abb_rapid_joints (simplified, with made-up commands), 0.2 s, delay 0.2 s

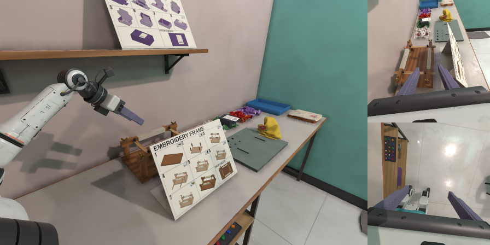R joints 135 32 -106 93 -52 97 -122, 416 -145 416, 0 0 -100, 0 -100 0, 128. L joints 129 111 -97 93 -95 76 -10, 401 674 345, 71 11 -70, 16 -99 0, 60. Torso joints 390. Base. Head 49 24. Camera 131 69 614, 60 69 -41, 75 -66 0
T_ROB_R: MoveAbsJ [134.8,32.0,-105.9,93.3,-52.3,97.5,-121.5], v10, fine, tool0;
T_ROB_R: g_MoveTo 128.0;
T_ROB_L: MoveAbsJ [129.4,110.5,-96.7,93.2,-94.8,75.9,-9.8], v10, fine, tool0;
T_ROB_L: g_MoveTo 59.8;
Set_torso [390.5];
Set_base [0.0,0.0,0.0];
Set_head [48.7,24.1];

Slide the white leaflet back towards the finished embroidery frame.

Stop;
